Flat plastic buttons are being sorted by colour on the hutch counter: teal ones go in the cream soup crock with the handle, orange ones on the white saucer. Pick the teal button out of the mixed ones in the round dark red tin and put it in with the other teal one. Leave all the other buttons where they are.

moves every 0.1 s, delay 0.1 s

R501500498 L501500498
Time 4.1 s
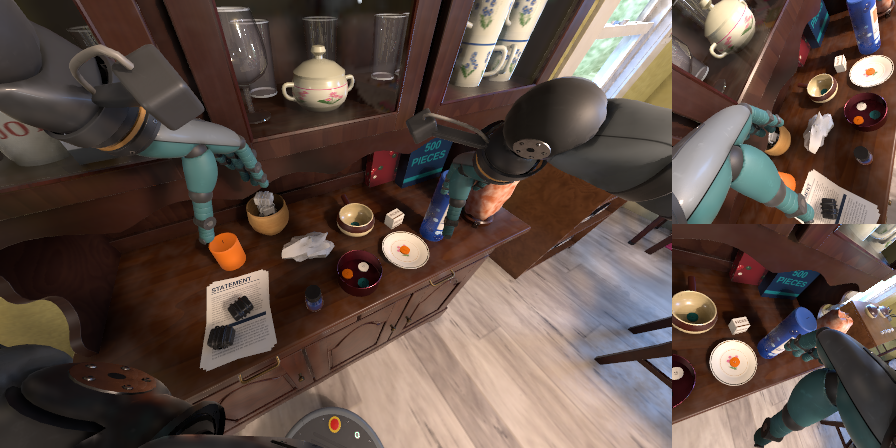C546 R552567325500600500533500595096t515488623i521606624m504606625r487607622l472604602e595531259 L467550309500600500467500405096t515512623i521394624m504394625r487393622l472396602e399525265

Lm500502500
Li498500500m500519499r500511501l500502501
L500499499i496500500m500544485r500542494l502524507
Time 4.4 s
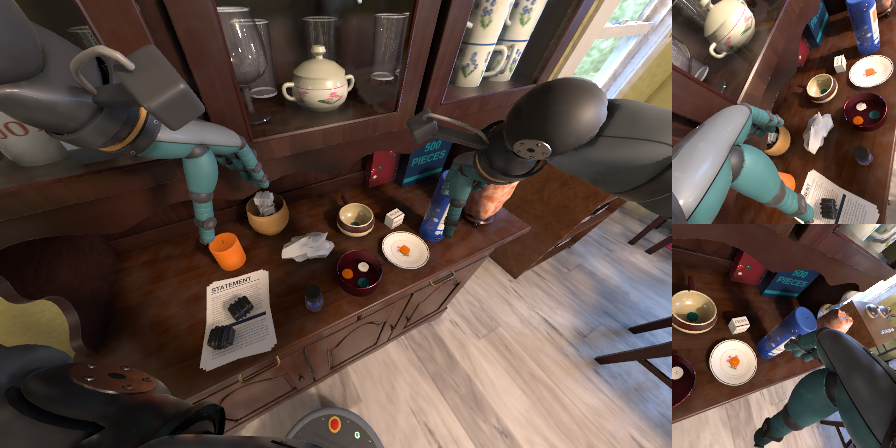C546 R552567325500600500532500595096t515488623i521606624m504606625r487607622l472604602e596531259 L467550308500600500467500405096t515512623i521394624m504399625r487395622l472396603e399525265

Li495500500m502556462r502564467l506554496
Lm502542456r503552448l507562468
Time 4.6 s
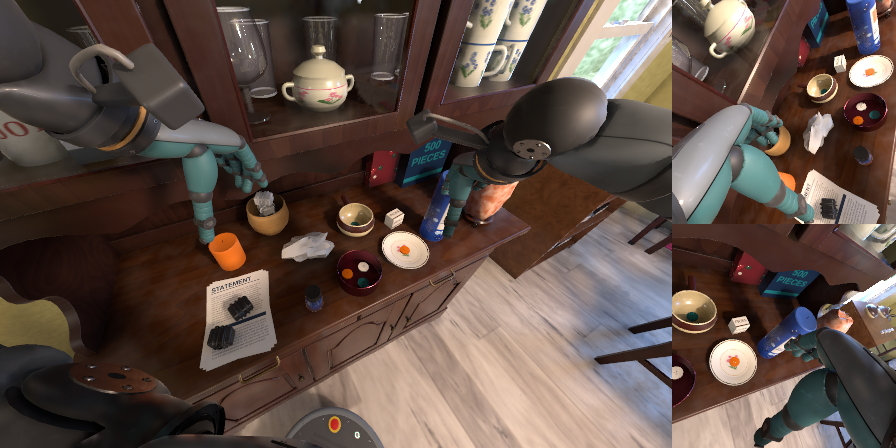C546 R552567325500600500532500595096t515488623i521606624m504606625r487607622l472604602e596531259 L467550309500600500467500405076t515512623i517395624m505447600r488449604l476436606e399525265

Li498500500m502519468r502525456l504539454
Ll502512462
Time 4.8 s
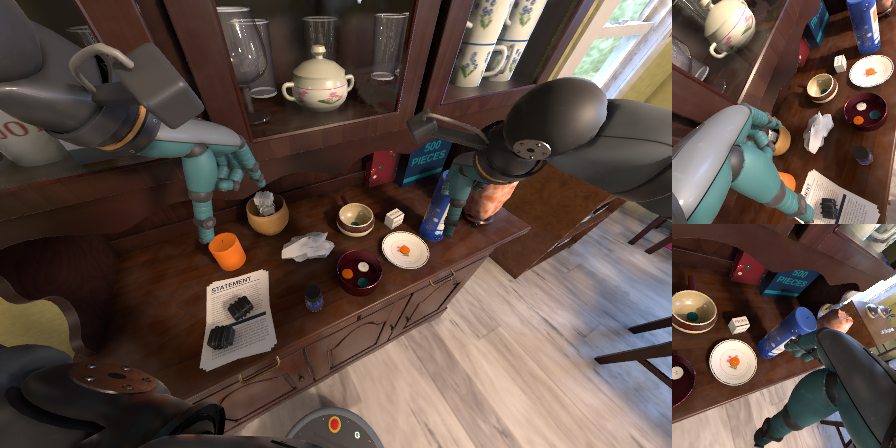C546 R552567325500600500533500595096t515488623i521606624m504606625r487607622l472604602e596531259 L467550309500600500468500405071t515512623i516396624m506456582r490460575l478462577e399525265

Lm500501494r500500495l500500484
Li500501500m500500495r500499495l501499494
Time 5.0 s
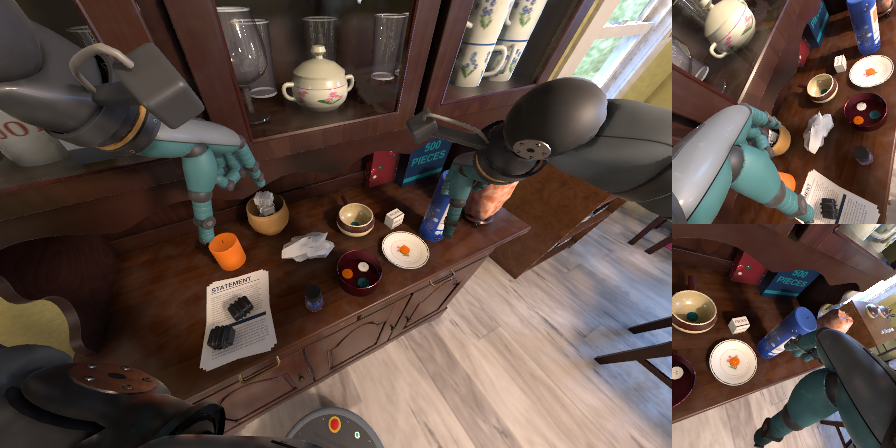C546 R552567325500600500533500595096t515488623i521606624m504606625r487607622l472604602e596531259 L467550309500600500468500405072t515512623i516395624m506457578r490461571l479461562e399525265

L500502498501501499500t500494501i499506501
L500504498501503498500t500489501i499511501
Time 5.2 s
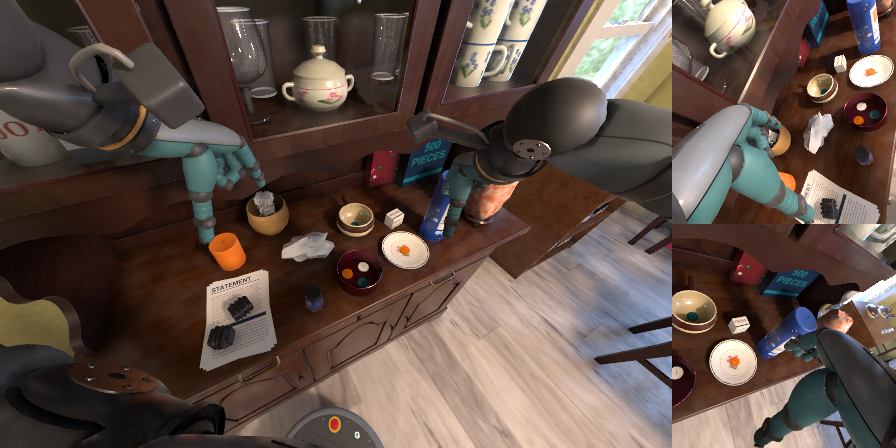C546 R552567325500600500532500595096t515488623i521606624m504606625r487607622l472604602e596531259 L467550309501600501467501406069t515511623i515397624m506457575r490460567l479461560e398526266

L500507498501506496500t500488501i500515501
L499509498502507495500t500487500i500514500
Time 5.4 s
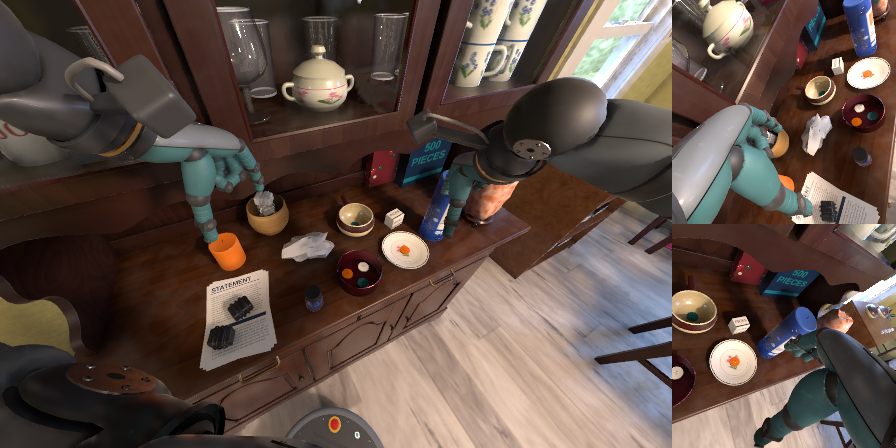C546 R552567325500600500532500595096t515488623i521606624m504606625r487607622l472604602e595531259 L467552309504600501463503407056t515502624i515406625m506457574r490460567l479461559e397531267

L500513498503509494500t500487500i500513500
L502516499503511494500t500487500i500512500
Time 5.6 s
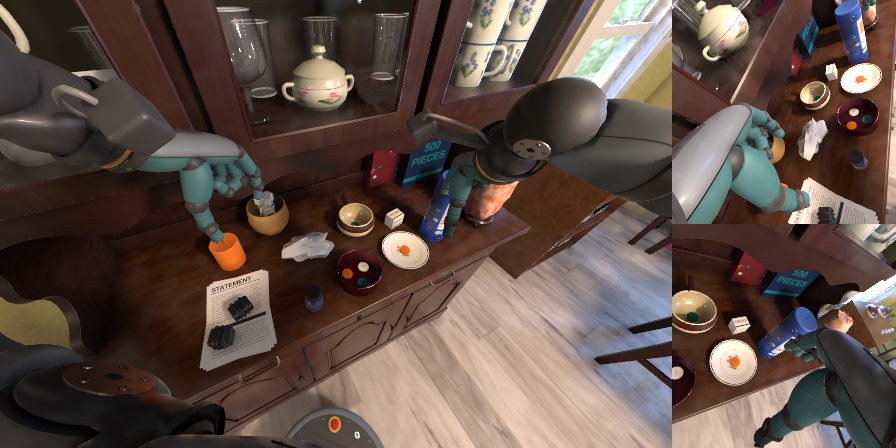C546 R552567325500600500532500595096t515488623i521606624m504606625r487607622l472604602e595531259 L467554309509600503457506410044t515495624i515415625m506457574r490460567l479461559e396542270

L505520500503512493500t500487500i500513500
L508524501503514492500t500488500i500512500
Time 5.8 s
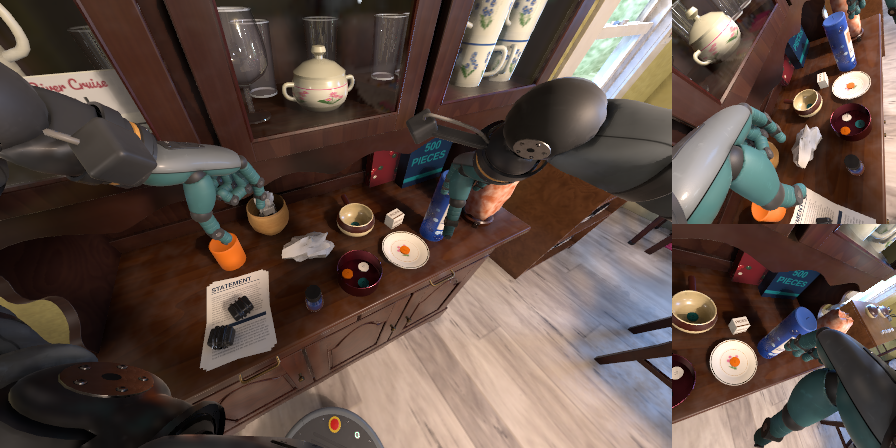C546 R552567325500600500532500595096t515488623i521606624m504606625r487607622l472604602e596531259 L468559309515599504449511414033t515487624i515423625m506457574r490460567l479461559e398556275

L512528502503515493500t500490500i500505500
L517532503503515494500t500501500
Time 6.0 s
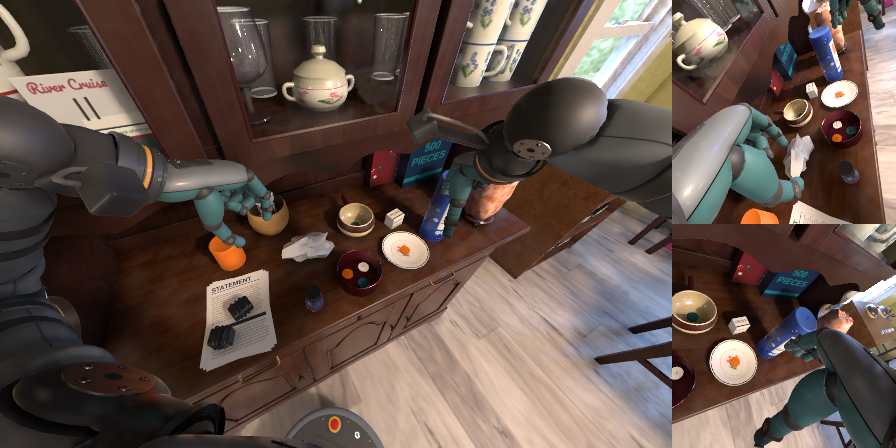C546 R552567325500600500532500595096t515488623i521606624m504606625r487607622l472604602e596531259 L471565310521598504441516421023t515480624i515428625m506457574r490460567l479461559e402570277

L523534504502515495500t500494499i501510498m500500499r500500498l500500499
L527535506501514497500t500499500i500502500m500500501r500500499l500500501
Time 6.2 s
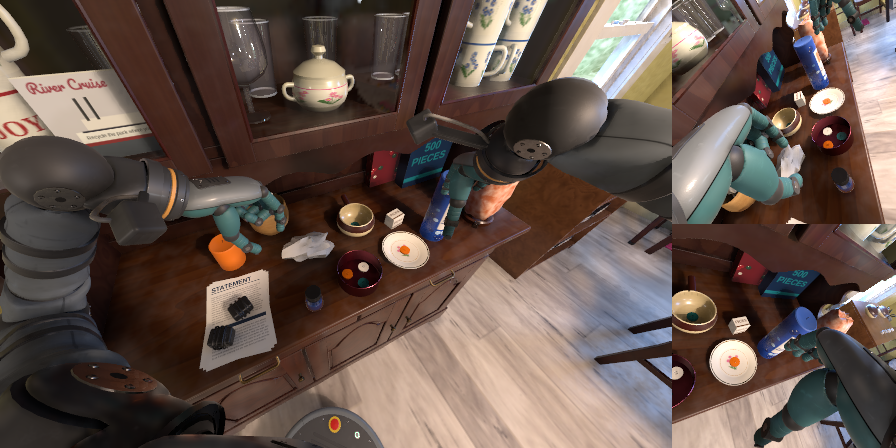C546 R552567325500600500532500595096t515488623i521606624m504606625r487607622l472604602e596531259 L476573311525597503433520429023t515480624i515429625m506457574r490460566l479461559e406580276

L530534508501512499500t500496500m500500501l500500501
L532533508501510500500t501491499i501507499m500500499r500500499l500500499
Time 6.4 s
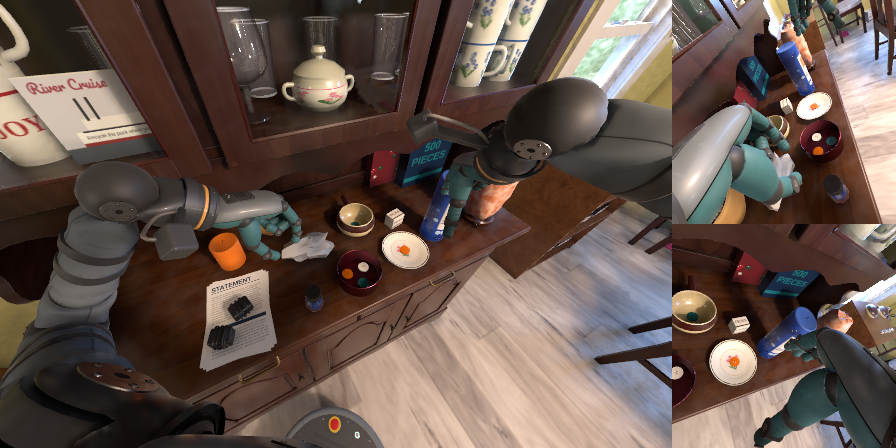C546 R552567325500600500533500595096t515488623i521606624m504606625r487607622l472604602e596531259 L482580313526597501426521436019t515478624i515431625m506457574r490460566l479461560e408584276

L533533509500508501500t500499500i500499500m500499500r500500501l500501500
L534532510500507503500t500494499i500506499m500500499r500500499l500500499e521511518
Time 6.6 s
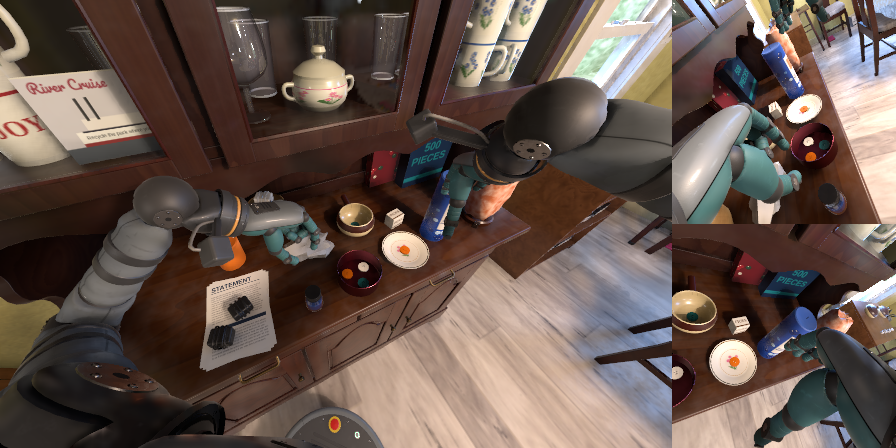C546 R552567325500600500533500595096t515488623i521606624m504606625r487607622l472604602e595531259 L490588315525597499422520441012t516473624i516435624m506457573r490460565l478461559e411586278

L535531511500506504500t499504501i499495501m500500501r500500501l500500501
L536530511499506505500
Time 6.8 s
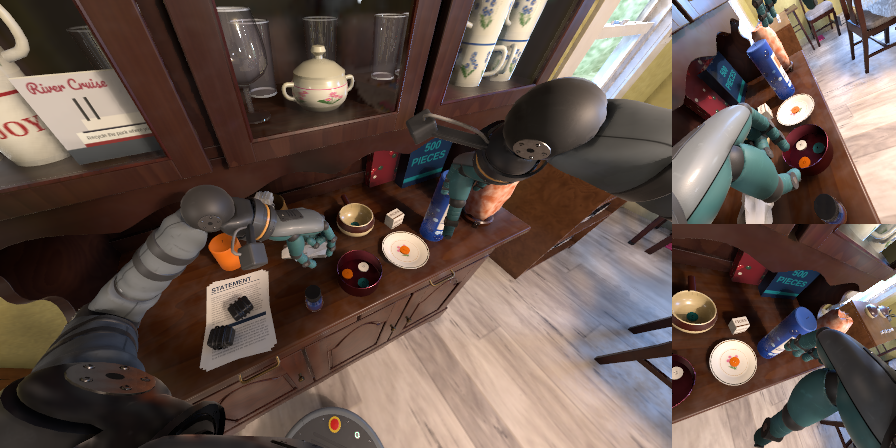C546 R552567325500600500533500595096t515488623i521606624m504606625r487607622l472604602e595531259 L497595318522598497418517445012t515473624i516435625m506457573r490460565l478461559e417589282

L535530511499505505500
L534531512499504506500
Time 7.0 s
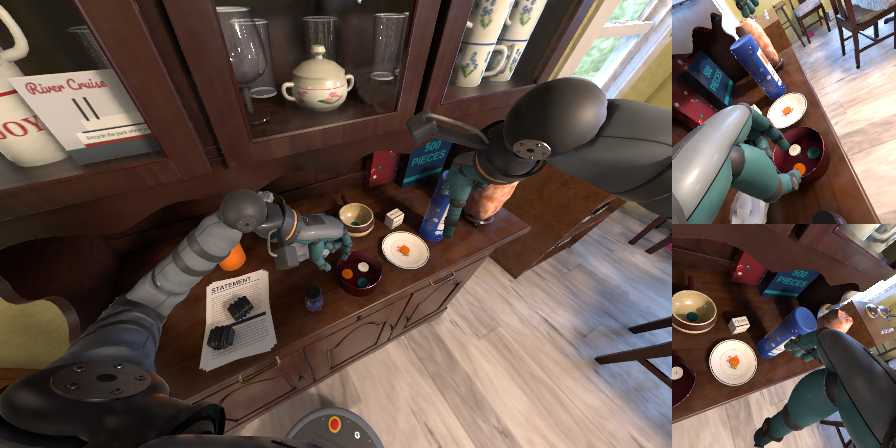C546 R552567325500600500533500595096t515488623i521606624m504606625r487607622l472604602e595531259 L507604321517598494414511449017t515476625i515431625m506457574r490460566l478461560e424592286

L531530512499503506500
L527527511500503506500
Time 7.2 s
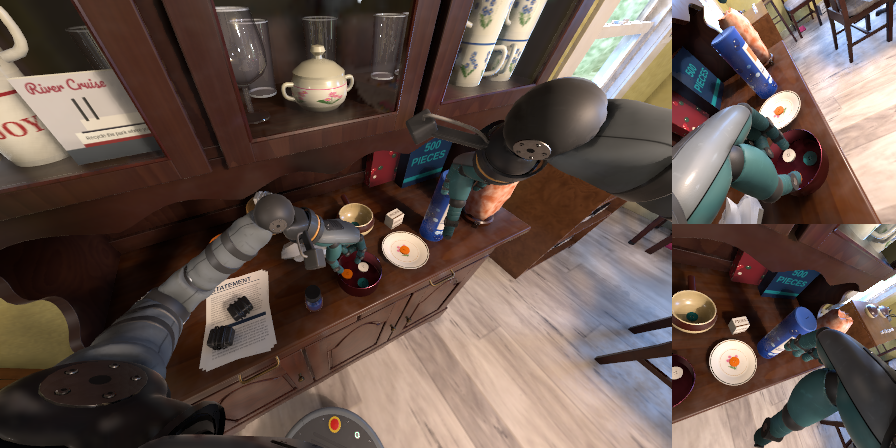C546 R552567325500600500533500595096t515488623i521606624m504606625r487607622l472604602e595531259 L512609323513599493413508451018t515476625i515431625m506457574r490460566l478461560e431594290

L520524510500503505500
L514520509500502504500
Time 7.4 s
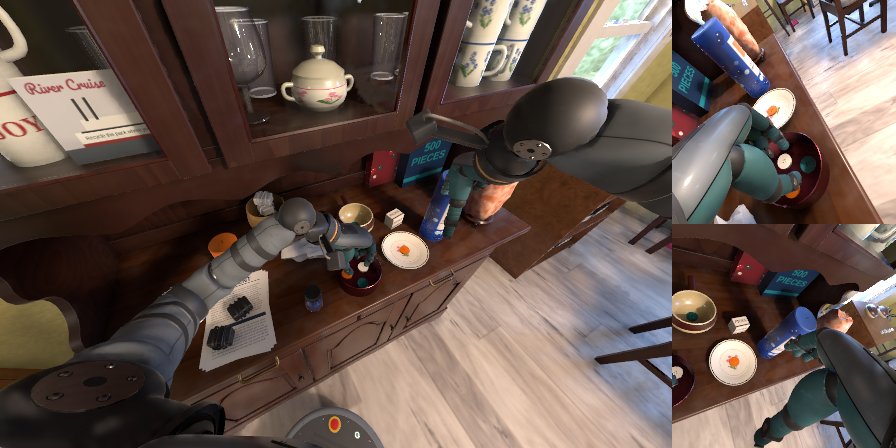C546 R552567325500600500533500595096t515488623i521606624m504606625r487607622l472604602e595531259 L516615325508599492411504454018t515476625i515431625m506457574r490460566l478461560e437595291

L508516507500502503500
L504513505500502502500
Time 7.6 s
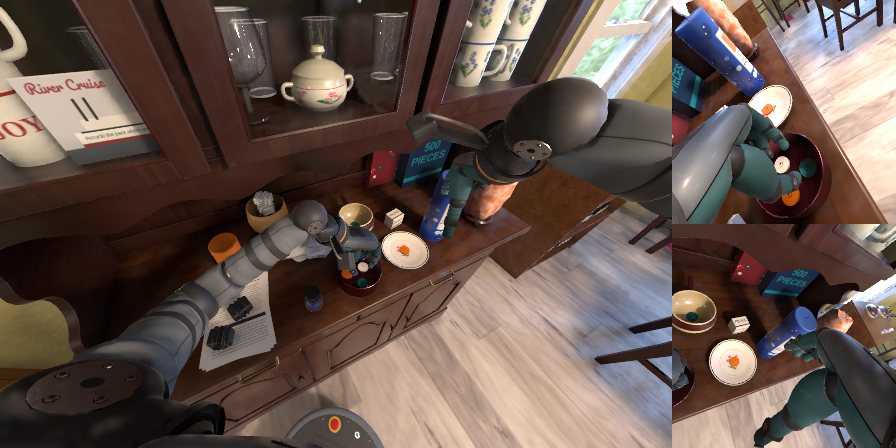C546 R551567325500600500532500595096t515488623i521606624m504606625r487607622l472604602e595531259 L518619327505600492410501456018t515476625i515431625m506457574r490460566l478461560e439596292

L501508502500501501500
L500502500
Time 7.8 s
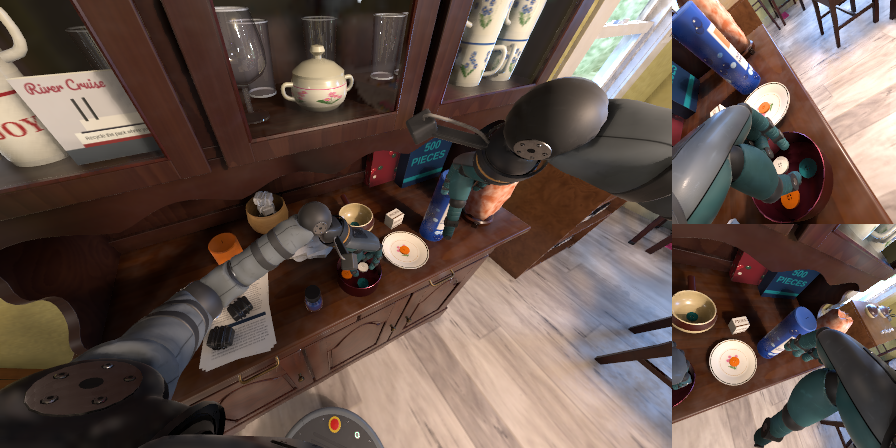C546 R551567325500600500532500595096t515488623i521606624m504606625r487607622l472604602e595531259 L519621328504600492410500457018t515476625i515431625m506457574r490460566l478461560e440596292

hold
L500500499
hold
L500503500499500500500
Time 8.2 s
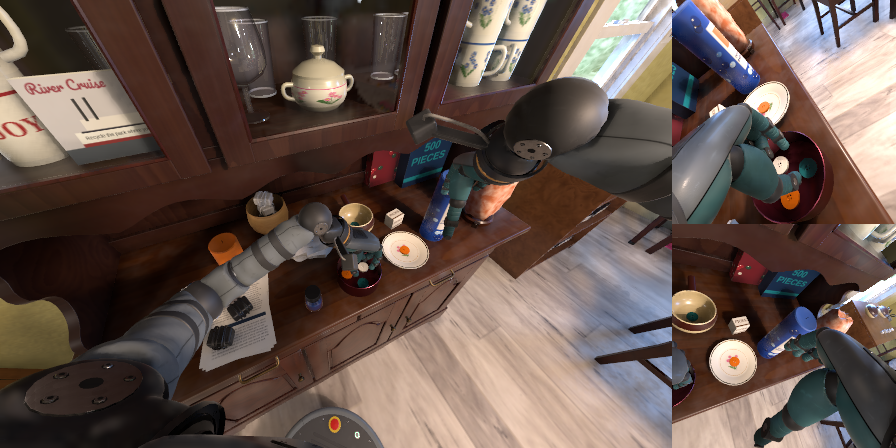C546 R551567325500600500532500595096t515488623i521606624m504606625r487607622l472604602e595531259 L519621328505600492410501456018t515476625i515431625m506457574r490460566l478461560e440596292

L501507501498500500500
L501512501497500499500
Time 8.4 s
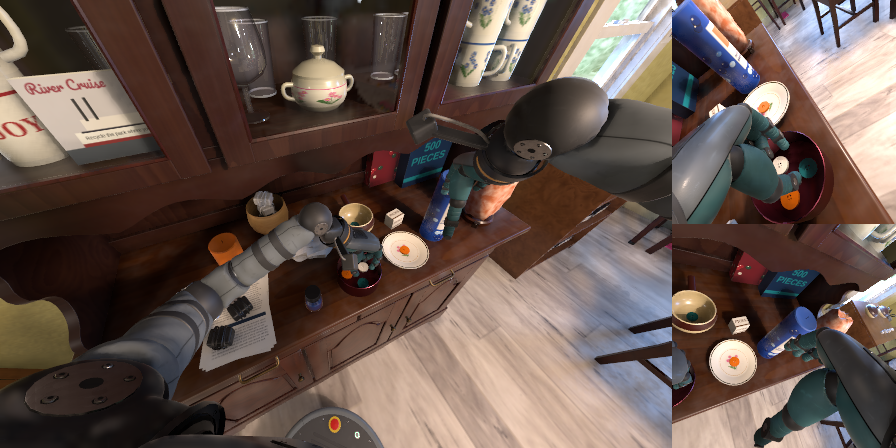C546 R551567325500600500532500595096t515488623i521606624m504606625r487607622l472604602e595531259 L519622328504599491410500456018t515476625i515431625m506457574r490460566l478461560e440596292

L500516499495500498500
L500517498495500497500
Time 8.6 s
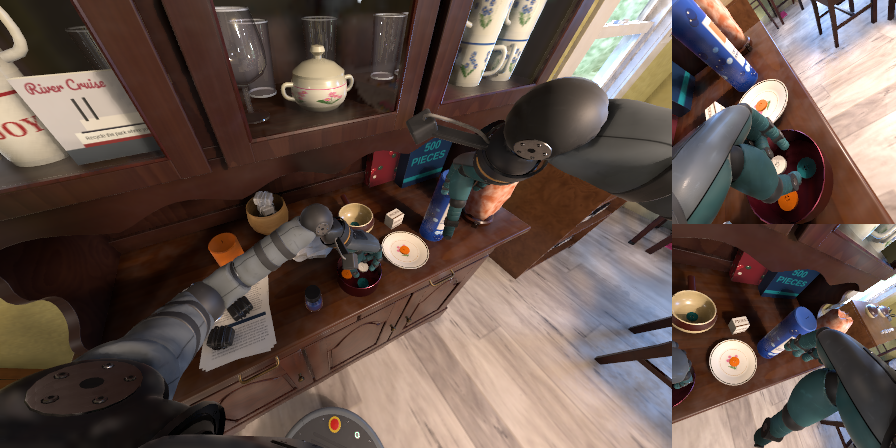C546 R552567325500600500533500595096t515488623i521606624m504606625r487607622l472604602e595531259 L519625328505599488410499456018t515476625i515431625m506457574r490460566l478461560e441597291

L500516499496500497500
L500514499497500498500
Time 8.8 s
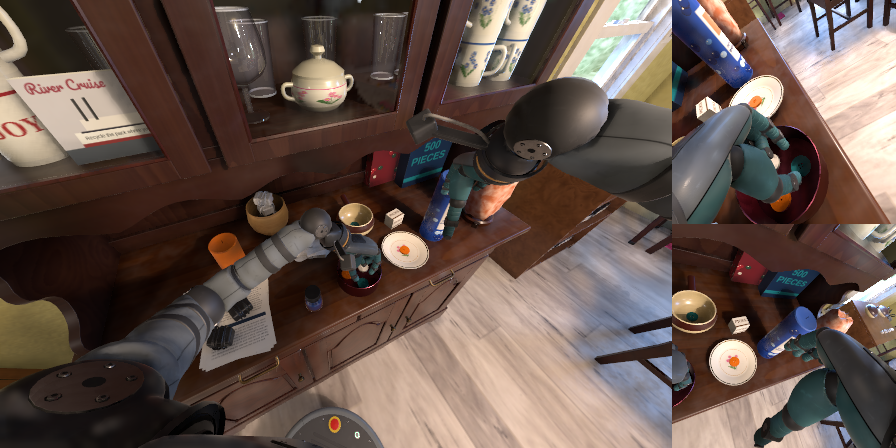C546 R551567325500600500533500595096t515488623i521606624m504606625r487607622l472604602e595531259 L519629328508598484410500457018t515476625i515431625m506457574r490460566l478461560e440598290

L500511499
L500509498
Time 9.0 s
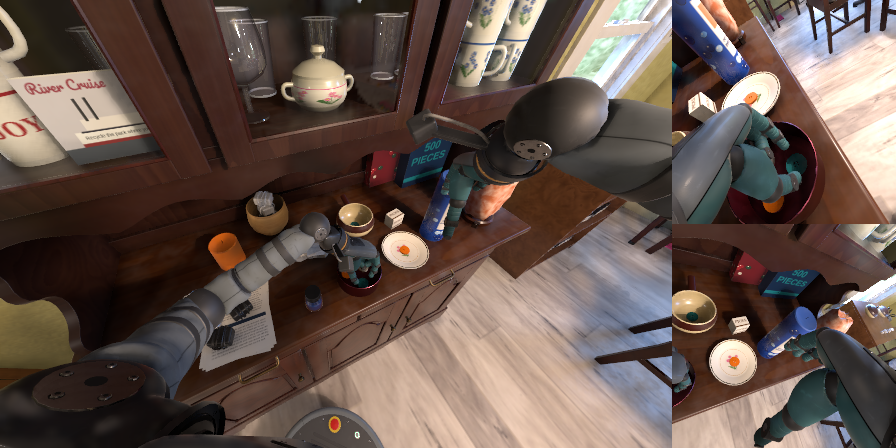C546 R551567325500600500532500595096t515488623i521606624m504606625r487607622l472604602e595531259 L519632328509598482410500457018t515476625i515431625m506457574r490460566l478461560e441599289

L500508498500500500500
L500505499
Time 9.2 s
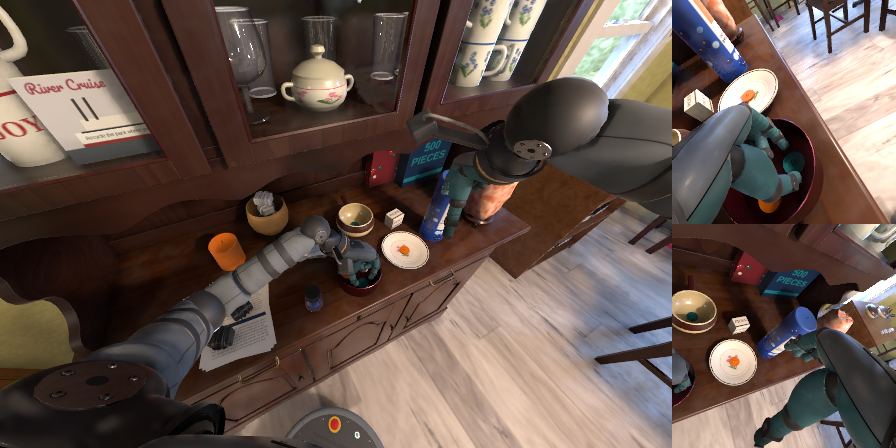C546 R551567325500600500532500595096t515488623i521606624m504606625r487607622l472604602e595531259 L519634328509598482410500457018t515476625i515431625m506457574r490460566l478461560e441599289

hold
hold
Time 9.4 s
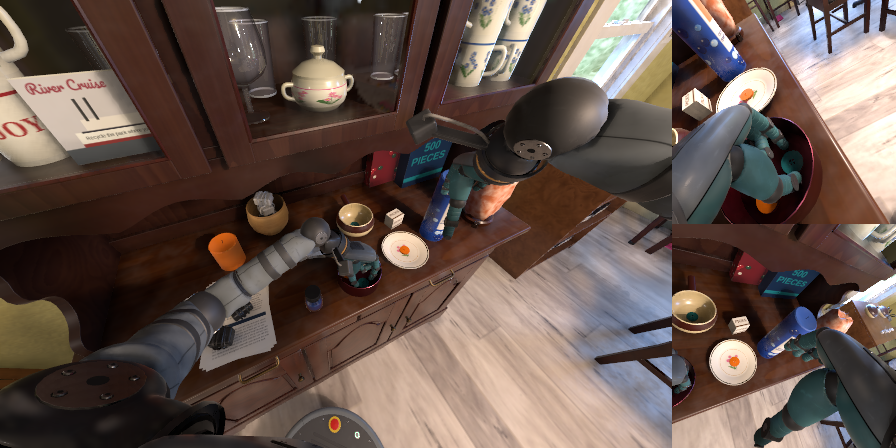C546 R551567325500600500532500595096t515488623i521606624m504606625r487607622l472604602e595531259 L520634328509598482410500457018t515477625i515431625m506457574r490460566l478461560e441599289

L499500499
L499499499
